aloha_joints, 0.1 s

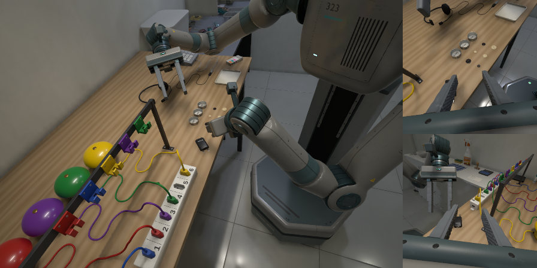R joints 3 54 15 117 -68 74 -43, 499 -321 182, 33 85 -41, 92 -39 -7, 56. L joints 33 -3 -40 113 58 -101 150, 432 -184 79, -15 -68 -72, -97 23 -1, 59. Torso joints 687. Camera 742 229 596, -34 -59 -73, -79 60 -12
[0.572, -0.056, -0.696, 1.972, 1.011, -1.768, 2.614, 0.46, 0.049, 0.948, 0.254, 2.040, -1.196, 1.292, -0.745, 0.44, 0.687]

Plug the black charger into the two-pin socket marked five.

[0.507, -0.064, -0.748, 2.164, 0.992, -1.838, 2.757, 0.48, 0.110, 0.944, 0.057, 2.083, -1.351, 1.296, -0.756, 0.41, 0.687]
